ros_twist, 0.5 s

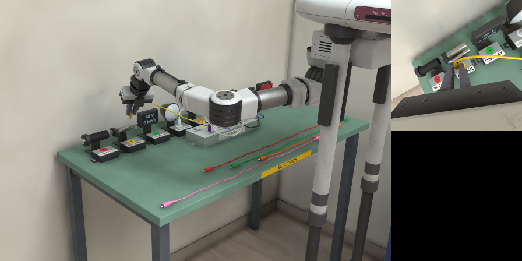R 824 340 154, 55 -9 -83, -28 -96 -8, 12. Base. Camera -553 1283 732, 68 -63 -37, -67 -74 1

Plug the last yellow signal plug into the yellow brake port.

twist: {linear: {x: 0.017, y: -0.004, z: -0.128}, angular: {x: -0.12, y: 0.00, z: 0.04}}
gripper: {position: 0.000}
cmd_vel: {linear: {x: 0.000, y: 0.000}, angular: {z: 0.000}}
